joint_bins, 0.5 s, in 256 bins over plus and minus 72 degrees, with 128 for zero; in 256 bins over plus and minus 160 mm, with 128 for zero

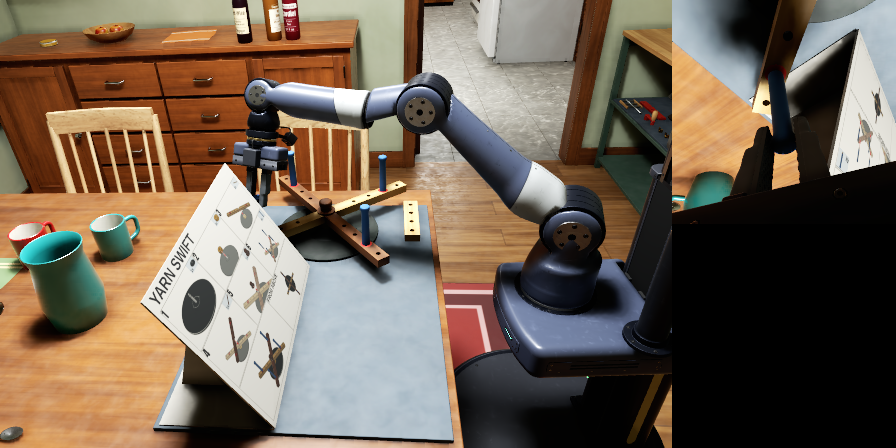R joints 19 59 28 22 92 -84, 675 -133 162, 16 34 -92, -91 42 -1, 20. Torso joints 346. Base. Camera 470 852 721, 3 -84 -54, -100 0 -6

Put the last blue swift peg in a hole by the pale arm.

128 128 130 128 126 127 43 128 128 128 128
